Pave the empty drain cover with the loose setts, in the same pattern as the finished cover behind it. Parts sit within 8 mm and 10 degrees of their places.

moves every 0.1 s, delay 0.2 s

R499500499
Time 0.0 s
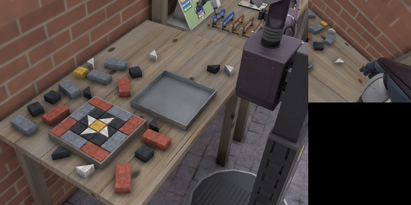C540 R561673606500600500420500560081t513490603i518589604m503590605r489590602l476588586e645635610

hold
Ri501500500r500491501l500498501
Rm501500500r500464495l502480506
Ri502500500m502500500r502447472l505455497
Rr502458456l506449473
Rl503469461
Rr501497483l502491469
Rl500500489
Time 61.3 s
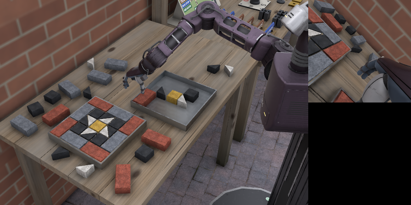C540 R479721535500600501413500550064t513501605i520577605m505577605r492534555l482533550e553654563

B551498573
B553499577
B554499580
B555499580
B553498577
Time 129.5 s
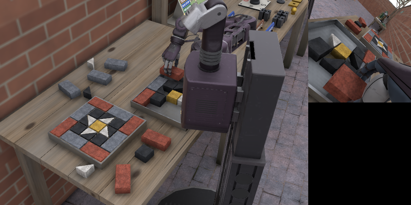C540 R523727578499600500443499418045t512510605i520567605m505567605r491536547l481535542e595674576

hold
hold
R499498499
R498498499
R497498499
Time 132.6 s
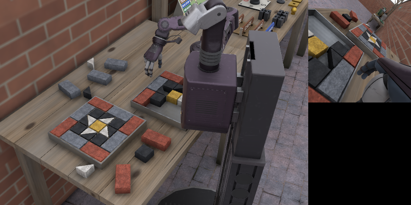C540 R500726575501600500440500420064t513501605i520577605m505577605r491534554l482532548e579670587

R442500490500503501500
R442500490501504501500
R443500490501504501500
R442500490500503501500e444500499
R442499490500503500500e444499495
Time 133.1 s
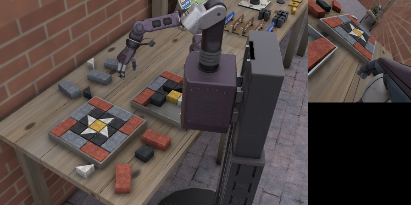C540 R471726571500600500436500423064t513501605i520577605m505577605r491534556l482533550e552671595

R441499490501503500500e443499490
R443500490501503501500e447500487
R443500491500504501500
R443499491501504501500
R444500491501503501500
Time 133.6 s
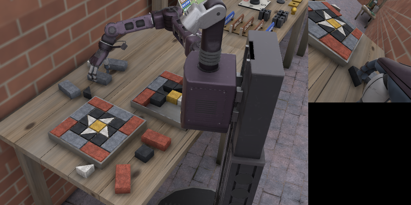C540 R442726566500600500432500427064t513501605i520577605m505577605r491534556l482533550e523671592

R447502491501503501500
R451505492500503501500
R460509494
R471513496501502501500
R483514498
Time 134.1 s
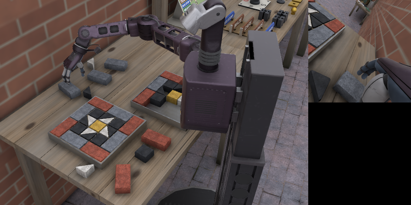C540 R415727562500600499428499430064t513501605i520577605m505577605r491534556l482533550e497674578

R493512499
R498507500501501500500
hold
hold
hold
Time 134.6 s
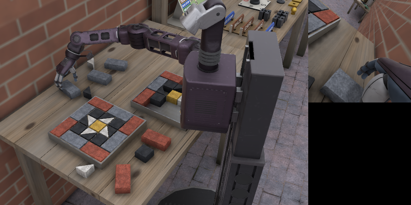C540 R408733562500600500427500432064t513501605i520577605m505577605r491534556l482533550e488679569

hold
hold
R502499499
R503498499
hold
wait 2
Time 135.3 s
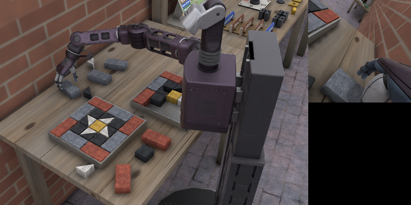C540 R409733562500600500427500432064t513501605i520577605m505577605r491534556l482533550e488679569

R500509499t500504500i500495500m500495500
R500516499e496507494
R500516499t500504500i500495500m500495500e496507494
R501508499t500504500i500495500m500495500e499504498
Rt500504500i500495500m500495500e500502500
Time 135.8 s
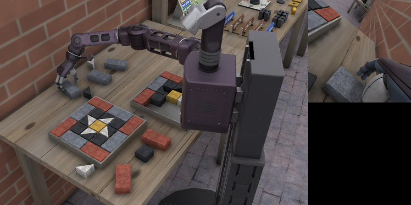C540 R409736562500600500427500432058t513503605i520574605m505574605r491534556l482533550e488680568

Rt500504500i500495500m500495500
R501499499t500504500i499500500m500499500
Rt500504500i500501500m500501500
Ri500498500m500497499
Rt500509499i500493499m500493498r500500498l500500499
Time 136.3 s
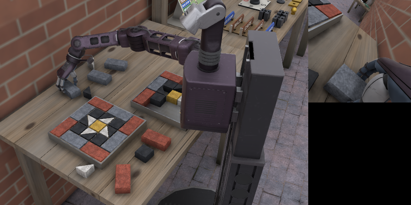C540 R409738562500600500427500432048t513508605i520569605m505569606r491534556l482533550e488681568

Rt501516498i499490499m500489498l501500498
Rt501517498i499490499r500500497
Rt501519497i499490499m499489498l501500498
Rr500500498l501500498
Rr500500498l500500498
R501496499r500500498l500500498
R501491499
R501482499r500500498l500501498
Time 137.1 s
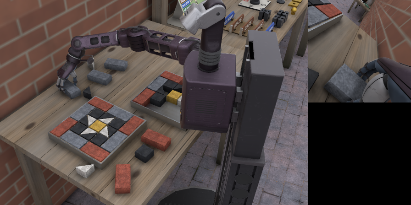C540 R409738562500600500427500432045t513510604i520567605m505567605r492534552l482533546e488681568

R501472499499500501500
R501466499
R501467498m500490498r500501498l500501499
R501472498
R501480499
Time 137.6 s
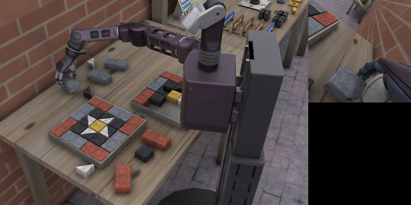C540 R409728562499600499427499432045t513510605i520567605m505567605r492534549l482534544e489677570

R501487499
hold
hold
hold
hold
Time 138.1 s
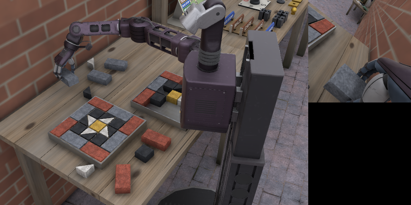C540 R409722562500600499427499432045t513510605i520567605m505567605r492535548l482535543e490673571

hold
R501498498
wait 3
R502496498
R502491498e499490499
R501484499e498482499
R501477499e499477499
R502473498e499475499
R501467499e500472500
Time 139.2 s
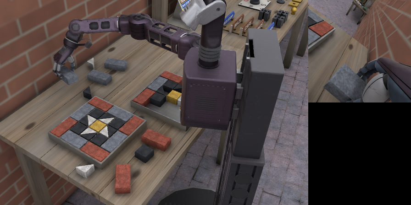C540 R409718562500600499427499432045t513510605i520567605m505567606r492535548l482535543e490669571

R501469499e499475499
R501472499e499477499
R502475498e499477499
R502474498e499475499
R502473498e499475499
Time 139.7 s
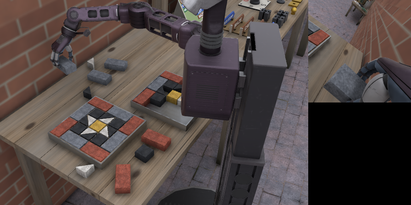C540 R408704562500600499427499432045t513510605i520567605m505567606r492535548l482535543e490657571

R501473499e499475499
R501473499e499476499
R501474499e499476499
R502474498e499476499
R502478498e499478499
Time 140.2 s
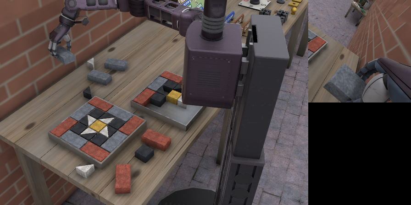C540 R409692562500600499427499432045t513510605i520567605m505567606r492535548l482535543e490644571

R502484498
R501492499e499492499
hold
hold
Rt500519497i499490499r500501499
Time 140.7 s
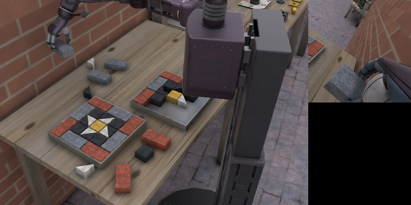C540 R409685562500600499427499432045t513510605i520567605m505567606r492535548l482535543e490636571

hold
hold
B497499497
B489495488
B477489475
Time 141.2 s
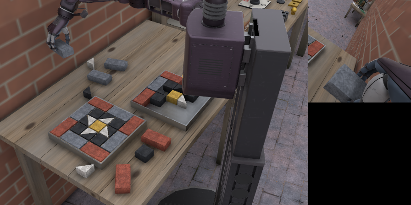C540 R409685562500600499427499432045t512510605i520567605m505567606r492535547l482535543e489635571

B465483462
B455479450
B447476442
B441474436
B439473434
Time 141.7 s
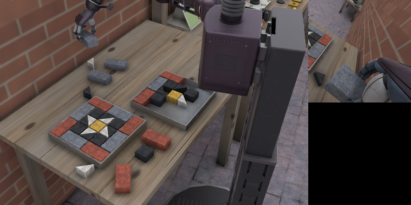C540 R438685584500600499419499441045t512510605i520567605m505567606r492535547l482535543e515635582

B440474435
B444476439
B452479447
B460482456
B471486468
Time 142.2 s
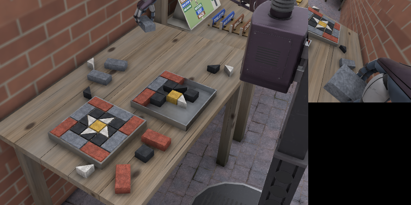C540 R499685614499600499408499461045t512510605i520567605m505567606r492535547l482535543e572635594

B483491481
hold
hold
hold
hold
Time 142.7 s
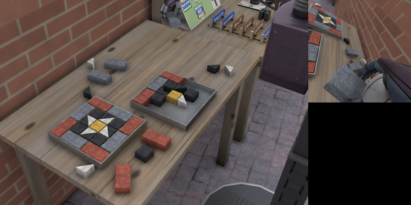C540 R522685621499600500405499469045t512510605i520567605m505567606r492535547l482535543e599635595

hold
hold
hold
hold
R502501493500498500500
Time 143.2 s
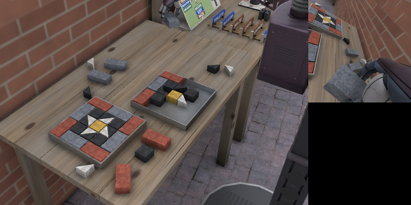C540 R521685621499600499405499469045t512510605i520567605m505567606r492535547l482535543e598635596

R506504486500497500500
R510509478500494500500
R513513472500492500500
R515518464500489500500
R517522458500488500500
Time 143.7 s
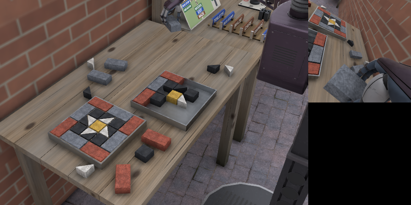C540 R523688616499600499407499463045t512510605i520567605m505567606r492535547l482535543e602636597

R519524453500486500500e521508504
R521525451500486500500e518508503
R521526450500485500500e514509502
R521528450500485500500e509511501
R520528451500485500500t502519497r500501500e505511500
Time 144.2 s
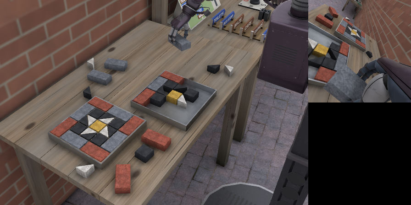C540 R533702592499600500419499442045t512510605i520567605m505567606r492535547l482535543e614641599

R519529453500485500500e503510499
R518530456500486499500
R516529461500487499500
R513526469500489500500
R510524477500491500500
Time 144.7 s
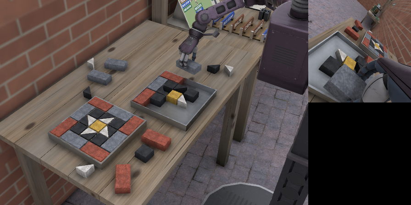C540 R541716571500600500434500425045t513510605i520567605m505567606r492536547l482535543e615646599

R506519485500494500500
R503513492500496500500
hold
R500500499
R500498499
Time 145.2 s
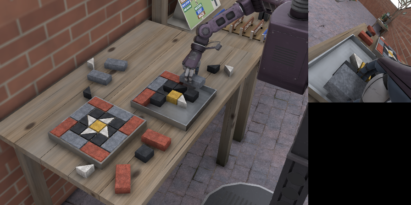C540 R544727563500600500444500417045t513510605i520567605m505567606r492536547l482535543e613653597

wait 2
R501501498501499500500
R501504498501499501500
R501509498501499501500
R500511499
R500512499
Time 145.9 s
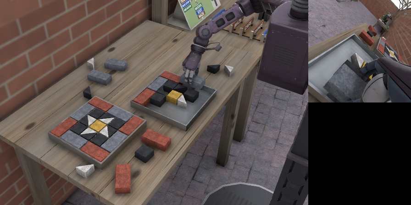C540 R544728563499600501445500417045t513510605i520567605m505567606r492536547l482535543e612654597

R500509499
hold
R501500499
R501499499
hold
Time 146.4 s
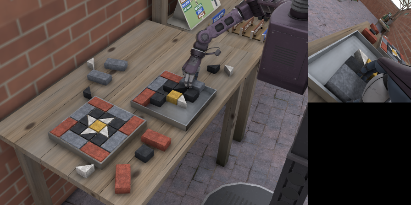C540 R544734563499600501445500416045t513510605i520567605m505567606r492536547l482535543e611657595

Rt500519497
hold
R500500499t500514498i499493499m500492498
Rt500505500i500497500m500497500
R500499499t500499500i500501500m500501500
R500498499t500497500i500504500m500503500
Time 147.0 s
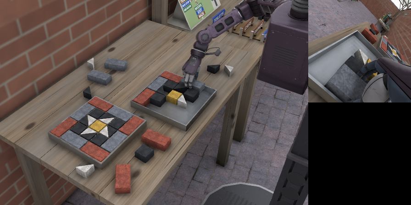C540 R544734563499600501445500417045t513509605i520567605m505567606r492536547l482535543e612657595

R500497499t500496500i500506500m500506500
R501492499501501500500i500506500m500506500r500498502l500500502
R503487501500503500500r500499502l500499503e505487505
R511483507500506500500r500498505l500498505e515485507
R521483514500510500500r500500504e529483509
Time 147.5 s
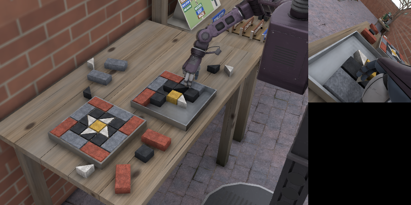C540 R545732563499600501444500417056t513505605i520573605m505573606r492535548l482535544e612656596

R533487521500513500500r500500503l500500502
R541493527500516500500r500500502l501500501
R547497531499518499500l501500501
R548499532499519499500r500500502
R548499533500519500500l500500501
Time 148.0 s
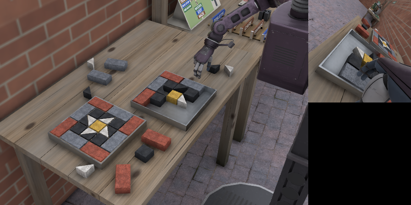C540 R559726573499600501428500431057t513504605i520574605m505574606r492534553l482533548e628649599

R548500533500519500500l500500501
R546502532500518499500r500499501
R541505529500517499500
R534510524500514499500
R525514517500511500500
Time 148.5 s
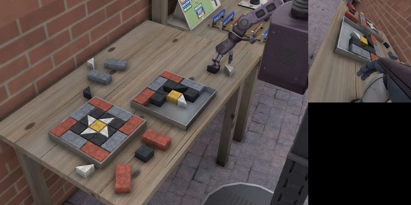C540 R583726589500600500409500458057t513504605i520574605m505574606r492534555l482533550e654643595

R515515510500508500500
R507513505500506500500
R502507501
hold
hold
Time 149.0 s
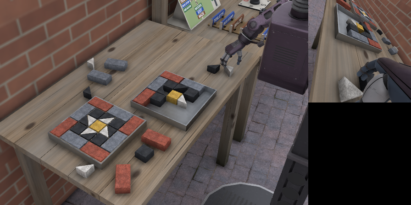C540 R593732596500600500404500473057t513504605i520574605m505574606r492533556l482533550e660642592

hold
hold
R498500499
R497500499
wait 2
R499499499
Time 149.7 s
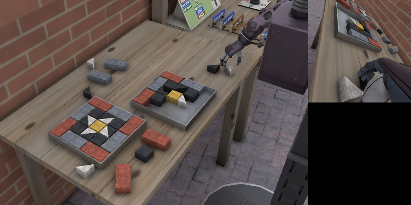C540 R593733596500600500404500473057t513504605i520574605m505574606r492533556l482533550e660642593

hold
Rt500504500i500495500m500495500
R499502499
R499505499t500504500i500495500m500495500
R500509499t500504500i500495500m500495500
R500512499t500504500i500495500m500494500
R500510499t500504500i500495500m500494500
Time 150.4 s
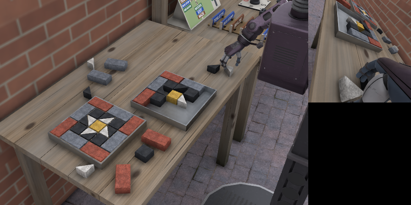C540 R592734596500600500404500473048t513508605i520569605m505569606r492533556l482533550e659643593

R499507499t500504500i500495500m500494500
Rt500504500i500495500m500494500
Rt500504500i500495500m500494500
Rt500505500i500495500m500494500
Rt500505500i500495500m500494499
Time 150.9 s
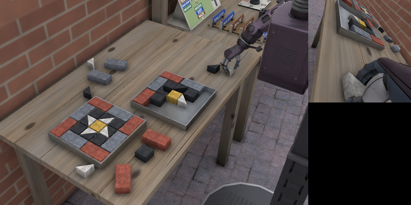C540 R593738596500600500404500473033t513514605i520561605m505559606r492533556l482533550e657645593

Rt499500500i500495500m500499499
Rt500505499i500499499m500497498
R500500499t501511498i500497499m500495498r500501498l500500499
Rt502516497i499495499m500493498r500500497l500500498
Ri499494499m500492498l501500498
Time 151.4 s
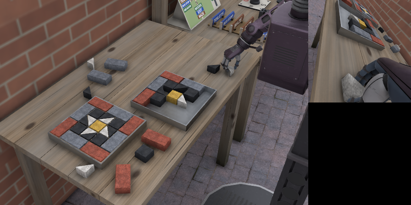C540 R593738596500600500404500473029t513515605i520557605m505556605r492533555l482533550e657645593

Rt501515497i499493498r500500498l501500498
Rr500500498l501500498
R499496499r500500498l500500498
R499490499
R499480499m499492497r500500498l500500498
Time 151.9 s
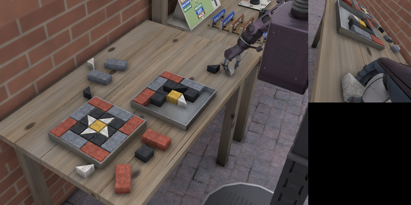C540 R593738596500600500404500473028t513516605i520556605m506556606r492534552l483533547e657645593

R499471499
R490468493r500500498l500501498
R475474484500501500500
R460483476e481501509
R451491472500502499500t500515497r499501499l500501499e468508512
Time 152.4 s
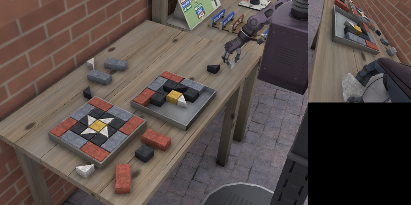C540 R591727595500600500404500473028t513516605i520556605m505556606r492533549l482533544e661640592

R448496470500502500500e461510513
R449500469499502500500
R449499469
R449499469500502500500r500501499
R449499469
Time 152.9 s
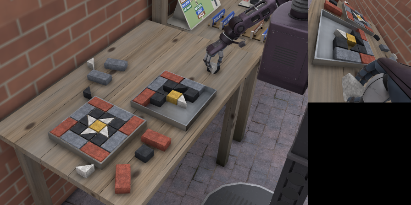C540 R566724581500600500403500475028t513516605i520556605m505556606r491534548l482535543e646644597

R449499469500502500500
R449499469500502501500
R450499470500502501500
R451500470500502500500
R454500472500502500500
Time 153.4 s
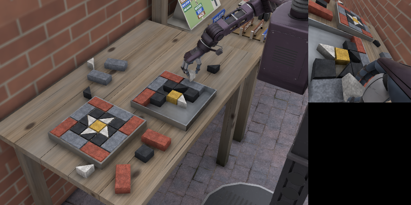C540 R541724567500600500402500478027t513516605i520556605m505556606r491535547l482535543e622654598

R460501475e459508485
R467503480501501501500
R476505485
R485507490
R493506494
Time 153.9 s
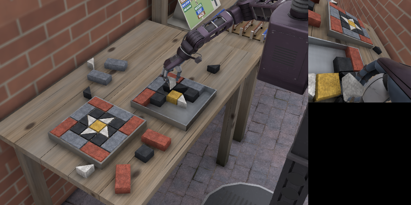C540 R520725555500600500402500480027t513516605i520556605m505556606r491535547l482535543e600660591

hold
hold
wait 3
R501499499
R502500499
hold
